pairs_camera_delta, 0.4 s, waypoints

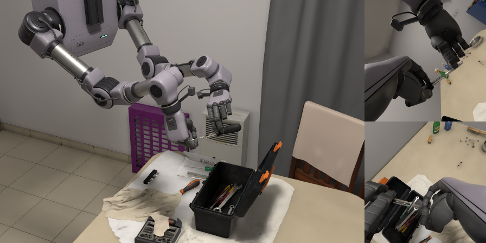R 45 63 1537, 53 42 74, -8 89 -45, 0, tips 15 37 108, 21 52 110, 5 44 64, -12 43 57, -28 40 52. L 122 27 1516, 20 97 -15, 32 8 94, 14, tips 16 -33 124, 22 -63 125, 5 -61 125, -12 -43 56, -28 -40 51. Base. Camera 1168, 0 -88 -48

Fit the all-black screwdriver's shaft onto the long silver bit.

R: position x=+4 y=-2 z=-1 rotation rx=+0.0 ry=+0.2 rz=-0.1 grip=+1 thumb thumb_x=+1 thumb_y=+4 thumb_z=-2 index index_x=-1 index_y=-5 index_z=-4 middle middle_x=+0 middle_y=+0 middle_z=+0 ring ring_x=+0 ring_y=+0 ring_z=+0 little little_x=+0 little_y=+0 little_z=+0 | L: position x=+0 y=+0 z=+0 grip=-14 thumb thumb_x=+4 thumb_y=-28 thumb_z=-12 index index_x=-1 index_y=+13 index_z=-4 middle middle_x=+0 middle_y=+13 middle_z=-6 ring ring_x=+0 ring_y=+1 ring_z=+1 little little_x=+1 little_y=+2 little_z=+1 | base forward=+0 left=+1 turn_left=+0.0
